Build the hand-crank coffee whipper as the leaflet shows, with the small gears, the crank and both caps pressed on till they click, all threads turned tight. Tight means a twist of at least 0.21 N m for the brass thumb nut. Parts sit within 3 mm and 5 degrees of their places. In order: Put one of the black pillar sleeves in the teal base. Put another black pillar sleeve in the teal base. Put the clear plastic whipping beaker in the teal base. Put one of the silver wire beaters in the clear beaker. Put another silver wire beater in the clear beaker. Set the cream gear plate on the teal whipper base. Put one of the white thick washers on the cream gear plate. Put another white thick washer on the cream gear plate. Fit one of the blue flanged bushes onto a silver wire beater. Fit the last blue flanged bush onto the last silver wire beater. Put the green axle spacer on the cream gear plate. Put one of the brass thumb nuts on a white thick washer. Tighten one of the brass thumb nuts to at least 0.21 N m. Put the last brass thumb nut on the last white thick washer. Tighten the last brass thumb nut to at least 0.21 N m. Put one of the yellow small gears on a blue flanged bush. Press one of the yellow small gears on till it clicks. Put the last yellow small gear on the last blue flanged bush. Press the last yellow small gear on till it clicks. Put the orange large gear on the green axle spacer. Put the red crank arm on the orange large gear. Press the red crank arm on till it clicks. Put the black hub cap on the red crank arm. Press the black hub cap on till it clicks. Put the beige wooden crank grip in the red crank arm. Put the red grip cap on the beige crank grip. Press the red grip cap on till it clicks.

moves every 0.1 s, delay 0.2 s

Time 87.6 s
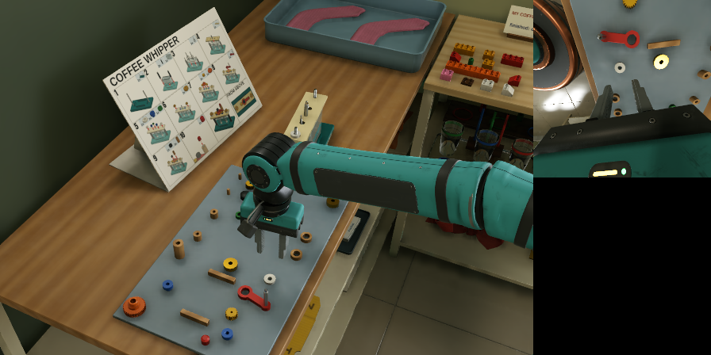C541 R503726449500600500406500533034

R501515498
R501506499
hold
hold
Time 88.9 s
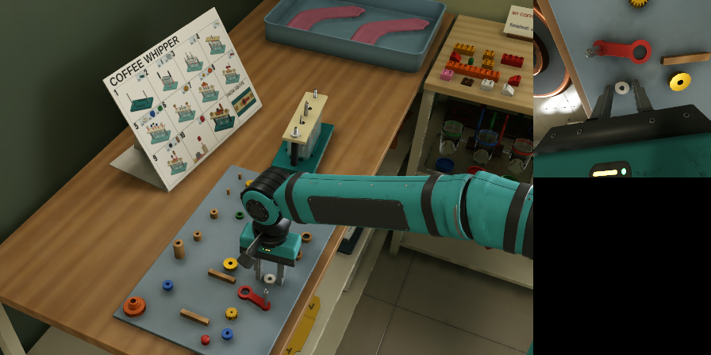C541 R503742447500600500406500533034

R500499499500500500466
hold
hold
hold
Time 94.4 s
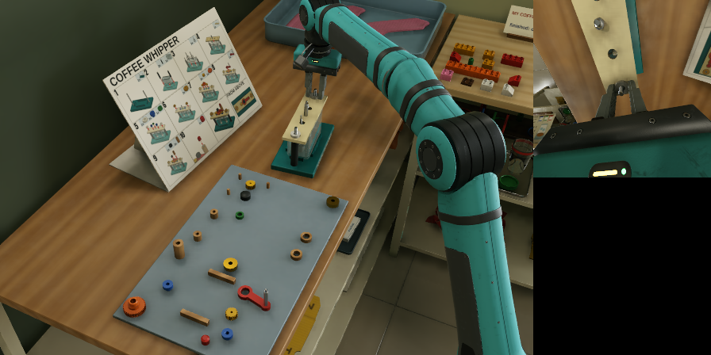C541 R533717577500600500405500533023

hold
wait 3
R500483498
R499468496
R493453486
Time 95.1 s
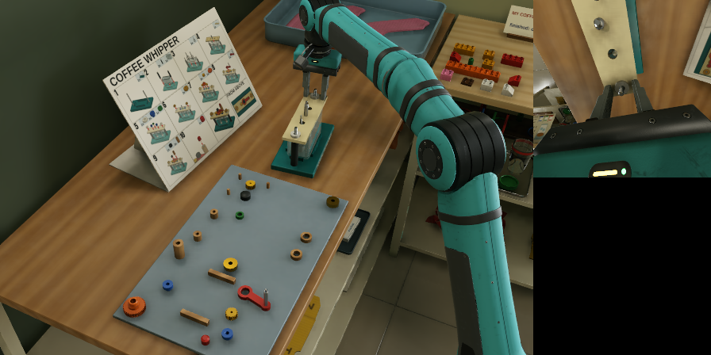C541 R533718577500600500405500533035

R487452475
R478464460
R472480450
R468496443
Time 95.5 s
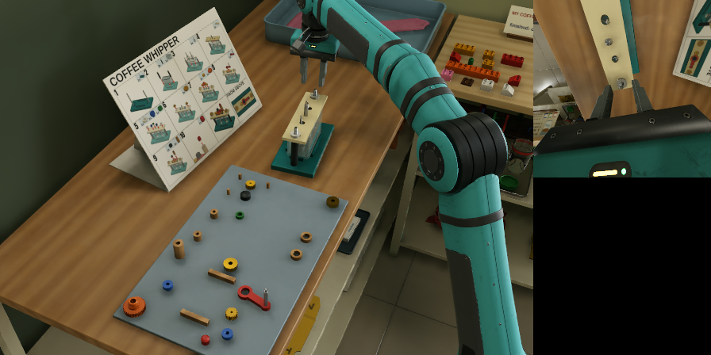C541 R530703572500600500405500533035

R467503442
R468507442
R467507442
R467507442
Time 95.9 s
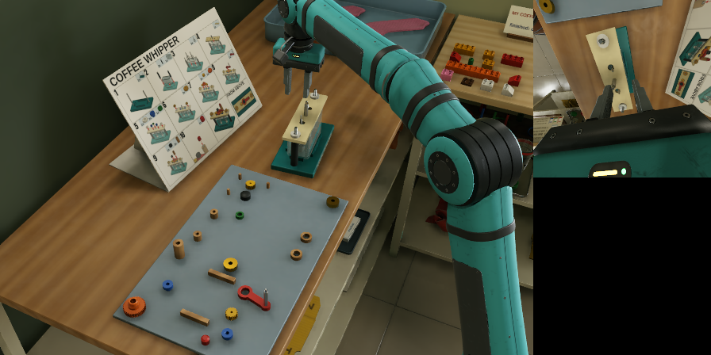C541 R518702553500600500405500533035

R467507441
R468507441
R468507442
R468507442
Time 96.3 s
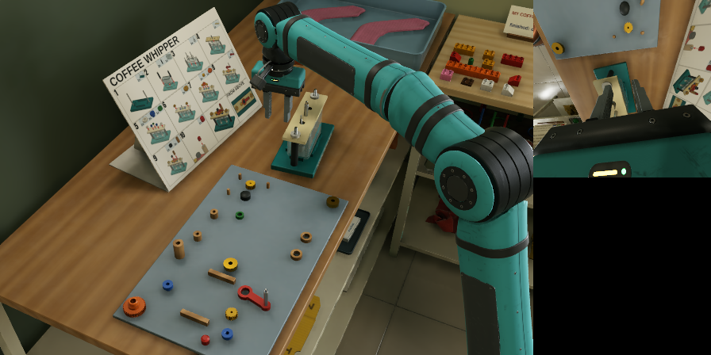C541 R506705533500600500406500533035

R467508442
R467507442
R467507442
R467507442
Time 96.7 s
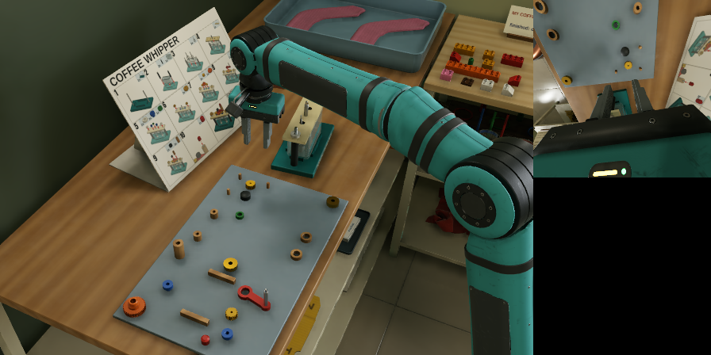C541 R494708513500600500405500533035

R467508441
R467507441
R467507441
R467507442
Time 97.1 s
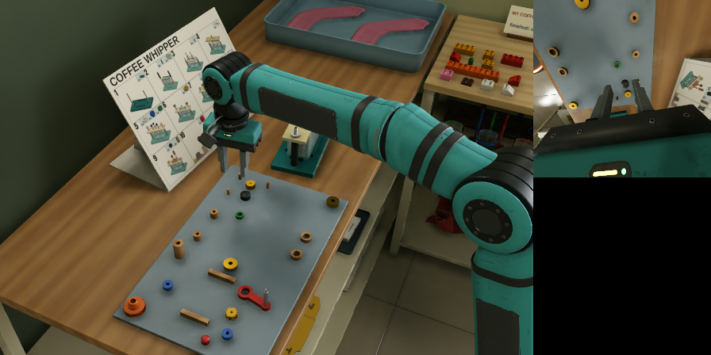C541 R482711493500600500405500533035

R467508442
R467507442
R467507442
R467507442
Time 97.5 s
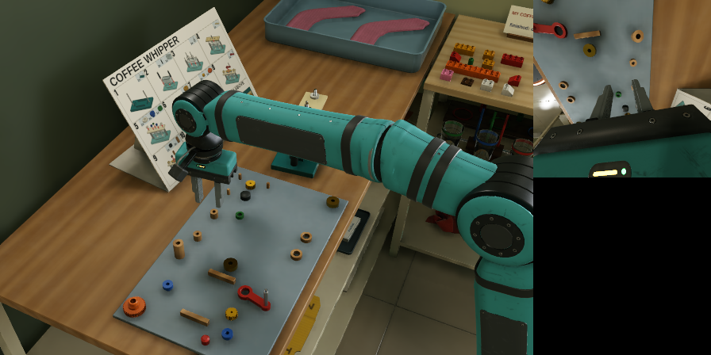C541 R470714473500600500406500533035

R468508443
R471511448
R475517456
R482525467
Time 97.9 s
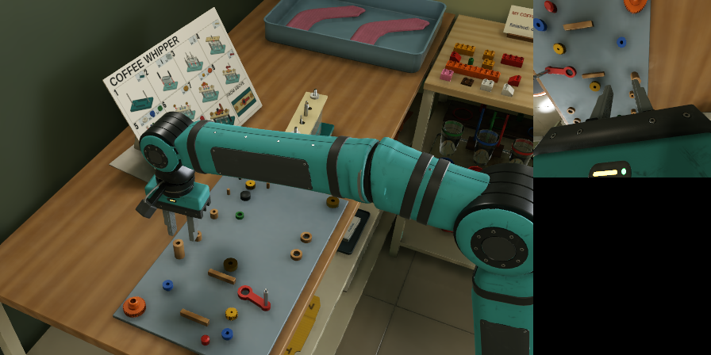C541 R458718453500600500406500533035

R488532478
R494531487
R498526494
R500515498
